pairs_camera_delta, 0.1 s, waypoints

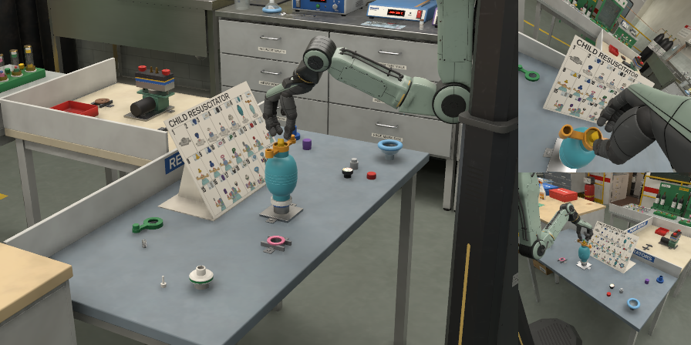R 60 -110 2187, 2 92 39, -63 -29 72, 24, tips 19 35 148, 30 77 150, 8 77 150, -13 48 80. Base. Camera 994, -2 -92 -39

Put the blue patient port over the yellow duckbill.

position x=+3 y=-28 z=+24 rotation rx=+0.1 ry=-0.4 rz=-0.1 grip=+13 thumb thumb_x=+0 thumb_y=-7 thumb_z=+0 index index_x=+0 index_y=+7 index_z=+0 middle middle_x=+0 middle_y=+7 middle_z=+0 ring ring_x=+0 ring_y=+0 ring_z=+0 | base forward=+0 left=+0 turn_left=+0.0
